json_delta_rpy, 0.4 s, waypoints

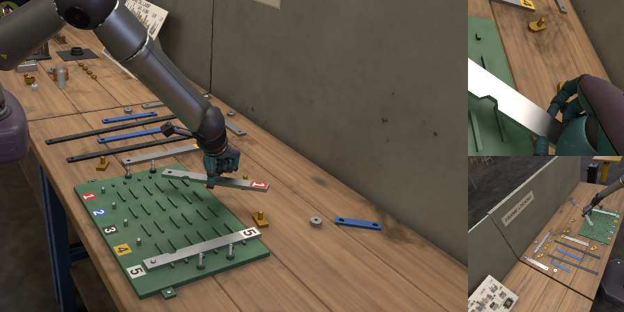R 550 -173 59, 2 -2 -100, 72 70 0, 14, tips 17 26 107, 17 66 108, 6 45 64, -10 42 56, -22 42 51. Base. Camera -2 -1149 702, 47 76 -45, 86 -50 5

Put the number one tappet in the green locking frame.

{"arm": {"position": {"x": -75.8, "y": 93.1, "z": 2.2}, "rotation": {"roll": -0.2, "pitch": -0.6, "yaw": 29.1}, "grip": 0.00, "thumb": {"thumb_x": 1.3, "thumb_y": 18.8, "thumb_z": -9.0}, "index": {"index_x": 3.1, "index_y": -17.6, "index_z": -9.9}, "middle": {"middle_x": 0.0, "middle_y": 0.0, "middle_z": -0.1}, "ring": {"ring_x": -0.2, "ring_y": 0.2, "ring_z": -0.2}, "little": {"little_x": 0.4, "little_y": 0.0, "little_z": -0.1}}, "base": {"forward": -0.1, "left": 0.0, "turn_left": 0.0}}
